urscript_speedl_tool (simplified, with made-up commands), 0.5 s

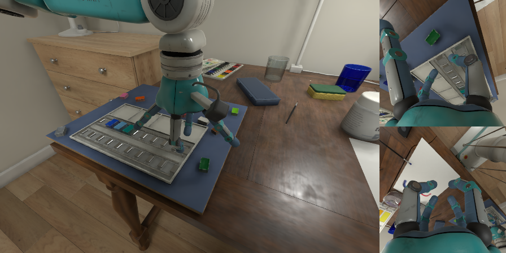R 362 57 9, 0 100 1, -87 -1 49, 34, tips 0 -24 123, 24 0 123, 0 24 123, -24 0 123. L -11 206 239, 0 100 0, -25 0 -97, 34, tips 0 24 123, 95 0 110, 0 -23 123, -96 0 109. Base. Head 29 37. Camera 266, 0 60 80, 100 0 0

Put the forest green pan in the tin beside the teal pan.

right: speedl(in_tool([0.000, 0.000, 0.000, 0.00, 0.00, 0.00]), a=5)
right: rq_move(187)
right: set_thumb([0.000, 0.000, 0.000])
right: set_index([0.000, 0.000, 0.000])
right: set_middle([0.000, 0.000, 0.000])
right: set_ring([0.000, 0.000, 0.000])
left: speedl(in_tool([0.073, 0.030, 0.008, 0.00, 0.00, -0.07]), a=5)
left: rq_move(185)
left: set_thumb([0.000, 0.000, 0.000])
left: set_index([0.000, 0.000, 0.000])
left: set_middle([0.000, 0.000, 0.000])
left: set_ring([0.000, 0.000, 0.000])
set_base([0.000, 0.000, 0.000])
set_head([0.00, 0.00])
